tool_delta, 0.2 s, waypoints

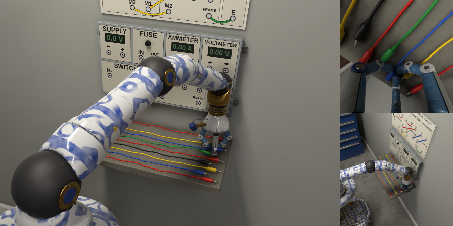R 184 638 932, 3 100 -3, 8 3 100, 12, tips 0 -17 132, 7 4 132, -14 8 132. Base. Camera 1456, 2 47 88, 100 -5 0

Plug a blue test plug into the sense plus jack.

R499499504500500500498t500500500i497498501m500500500 B500500500
